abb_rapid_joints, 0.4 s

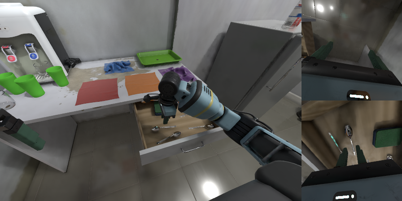R joints 89 30 -48 102 60 -114 150, 535 -185 84, 1 0 -100, 99 -12 1, 26. L joints 143 56 -81 123 110 -103 70, 420 242 282, 0 0 -100, 0 100 0, 110. Torso joints 238. Base. Head -17 43. Camera 244 -24 514, 70 -22 -68, -29 -96 0
T_ROB_R: MoveAbsJ [89.3,29.9,-47.5,102.2,59.8,-114.3,150.3], vmax, fine, tool0;
T_ROB_R: g_MoveTo 25.7;
T_ROB_L: MoveAbsJ [143.0,56.0,-80.7,123.3,110.2,-103.5,70.5], vmax, fine, tool0;
T_ROB_L: g_MoveTo 110.0;
Set_torso [237.7];
Set_base [0.0,0.0,0.0];
Set_head [-17.1,43.1];

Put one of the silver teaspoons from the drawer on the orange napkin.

T_ROB_R: MoveAbsJ [90.8,32.9,-55.1,100.6,62.0,-106.5,151.3], vmax, fine, tool0;
T_ROB_L: MoveAbsJ [143.2,56.0,-80.6,123.3,110.4,-103.6,70.5], vmax, fine, tool0;
Set_torso [236.7];
Set_head [-17.2,43.1];
